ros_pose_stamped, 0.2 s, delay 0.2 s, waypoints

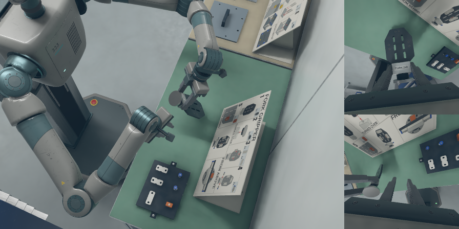R 556 -112 178, 13 33 -93, -42 -84 -36, 38. L 566 39 164, -30 -24 -92, 60 -80 2, 60. Base. Camera 770 -591 1415, -16 40 -90, 94 35 -1
right_pose: {position: {x: 0.5557, y: -0.1120, z: 0.1781}, orientation: {x: -0.957, y: 0.223, z: -0.027, w: 0.180}}
right_gripper: {position: 0.0377}
left_pose: {position: {x: 0.5664, y: 0.0393, z: 0.1638}, orientation: {x: 0.932, y: 0.306, z: -0.182, w: 0.068}}
left_gripper: {position: 0.0600}
base: {forward: 0.0000, left: 0.0000, turn_left: 0.000}

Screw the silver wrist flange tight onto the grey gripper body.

right_pose: {position: {x: 0.5620, y: -0.1705, z: 0.1426}, orientation: {x: -0.991, y: 0.109, z: -0.009, w: 0.083}}
left_pose: {position: {x: 0.5524, y: 0.0406, z: 0.1600}, orientation: {x: 0.970, y: 0.166, z: -0.172, w: 0.035}}
left_gripper: {position: 0.0497}
base: {forward: -0.0003, left: -0.0002, turn_left: -0.001}
